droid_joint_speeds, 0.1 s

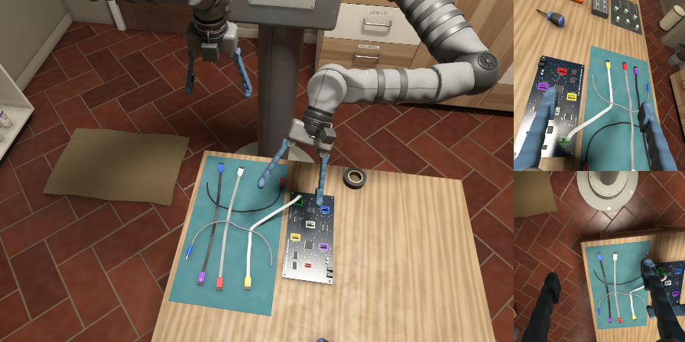R joints 102 38 -87 122 -115 115 -137, 400 -115 258, 0 0 -100, -6 100 0, 124. L joints 69 40 -83 120 55 -84 -70, 587 80 141, 69 -22 -69, -8 -97 23, 124. Camera 996 59 843, -54 -7 -84, -14 99 0

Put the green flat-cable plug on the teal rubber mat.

[0.00, 0.00, 0.00, 0.00, 0.00, 0.00, 0.00, 0.00, -0.07, -0.05, 0.09, 0.05, 0.51, -0.56, 0.11, 0.00]
